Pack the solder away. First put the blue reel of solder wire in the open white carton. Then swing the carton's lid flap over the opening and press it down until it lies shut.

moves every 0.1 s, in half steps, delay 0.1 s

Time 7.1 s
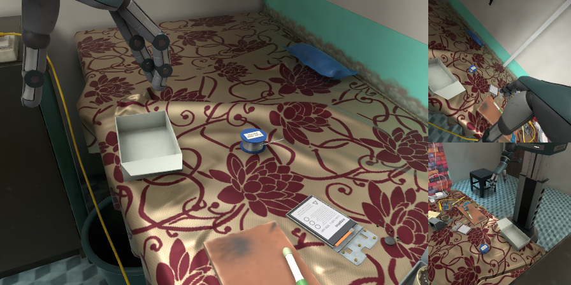C534 R472536329500600501591500541096t515488623i521606624m504606625e458396318

hold
Rm500498500
Ri498500500m500481499
Ri496500500m500456485
Ri495500500m501445462
Rm502459456
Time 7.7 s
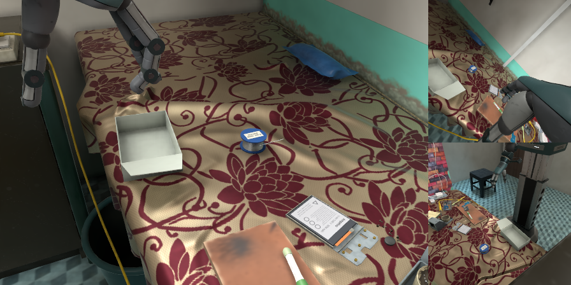C534 R472536329500600501591500541081t515488623i518606624m504562610e458396318

Ri498500500
Rm501496487
Rm501498493
Rt500501500i499499500m500500495
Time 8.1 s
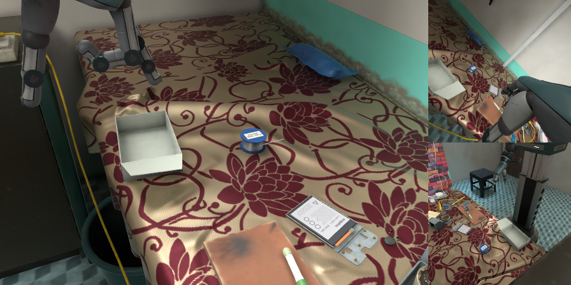C534 R472536329500600501591500541072t515488623i516605624m506544578e458396318

R507506510499496498500t500504501i499496501
R519514527497488497500t500506501
R532524547494480496500t500508502i500493502
R544530564493476494500t500519503i501481503m500500497
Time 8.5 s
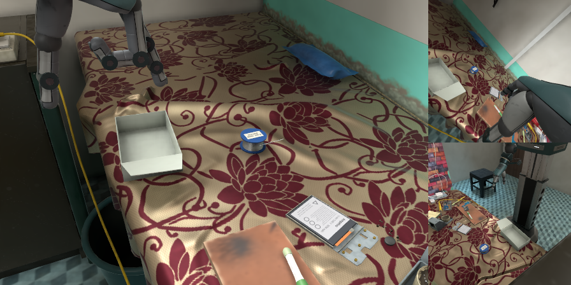C534 R476539335502600498587499549064t515494624i515601625m506544575e458399322

R550536574492472492500t500507502i501493502m500500499
R553538579491472491500t500516501i500485501m500500498
R554540583491472491500t500493498i500507498m500500502
R554540583491472491500t500504500i500496500m501500500
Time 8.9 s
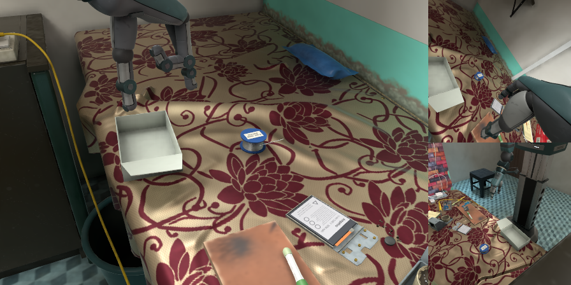C534 R488547351509599492575498566042t515508626i515586627m506544573e459407330

R554540583491474489500t501516499i501484499m500500497
R554540583492474488500t500494499i500506499m500500501
R554540583492476488500
R554540581493476490500
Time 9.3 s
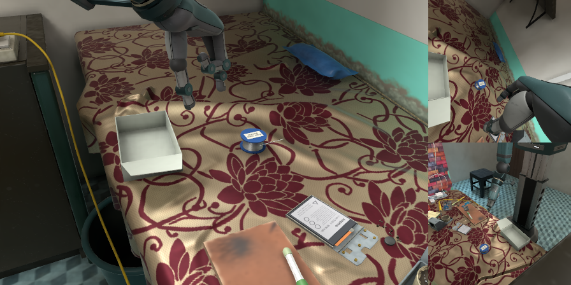C534 R500556369518598488561498579048t515504626i515591627m506544574e460419338

R552540582493478490500
R554540581492478488500
R553546579492478488500
R549554577493482490500
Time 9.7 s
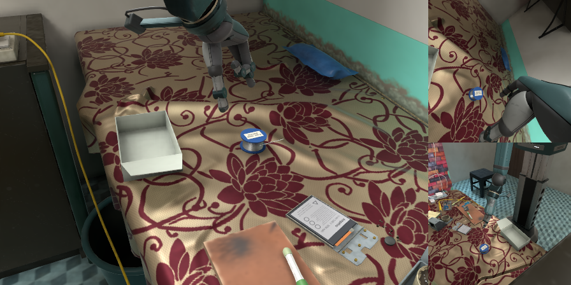C534 R513566386528595486547499588057t515498625i515596626m506544574e461434344

R544560570497486493500
R540564561498490495500
R532562547498494496500
R524552533501496497500
